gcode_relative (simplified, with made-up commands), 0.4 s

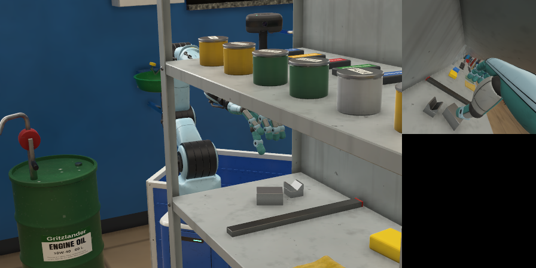R 586 351 152, 39 46 -80, 53 60 60, 87, tips 17 3 148, 25 108 149, 5 108 149, -15 110 145, -32 110 129. Camera 2087 747 625, -89 -35 -28, -36 93 -3

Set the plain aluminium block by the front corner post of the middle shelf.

G91 G1 X12.1 Y-16.2 Z-33.7 A-18.8 B-9.0 C12.9 S87.8
